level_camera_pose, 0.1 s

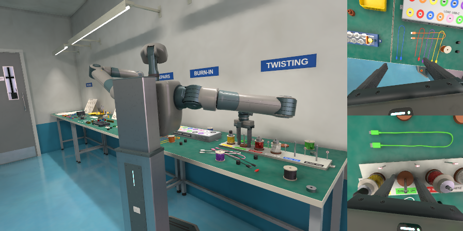R 441 428 1277, 0 100 0, 51 0 -86, 70. L -287 173 1711, 0 100 0, 85 0 -53, 128. Base. Camera 456, -1 16 99, 100 6 0
R610607569500600500551500414070 L428543678500600500585500447128 B500500500

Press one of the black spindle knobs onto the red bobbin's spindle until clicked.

R610602569
